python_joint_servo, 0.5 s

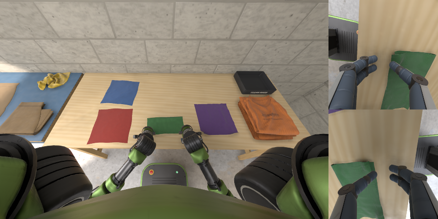R joints -28 -30 138 -22 -64 -151, 344 -131 40, 16 1 -99, -99 -2 -16, 26, tips 0 -22 145, 12 21 147, -12 21 147. L joints -42 -27 136 -36 -74 -134, 335 97 39, 16 1 -99, 98 10 16, 26, tips 0 22 146, 12 -21 147, -12 -21 146. Torso joints 580. Base. Head 0 58. Camera 99 0 772, 53 0 -85, 0 -100 0
right.servo_j([-0.495, -0.532, 2.415, -0.389, -1.110, -2.636])
right.gripper.move(0.026)
right.move_thumb(0.000, -0.022, 0.145)
right.move_index(0.012, 0.021, 0.147)
right.move_middle(-0.012, 0.021, 0.147)
left.servo_j([-0.733, -0.467, 2.375, -0.621, -1.298, -2.332])
left.gripper.move(0.026)
left.move_thumb(0.000, 0.022, 0.146)
left.move_index(0.012, -0.021, 0.147)
left.move_middle(-0.012, -0.021, 0.146)
torso.move(0.580)
base.move(0.000, 0.000, 0.000)
head.move(0.000, 1.011)

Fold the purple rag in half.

right.servo_j([-0.495, -0.533, 2.433, -0.376, -1.140, -2.645])
right.move_middle(-0.012, 0.022, 0.147)
left.servo_j([-0.735, -0.462, 2.393, -0.601, -1.336, -2.349])
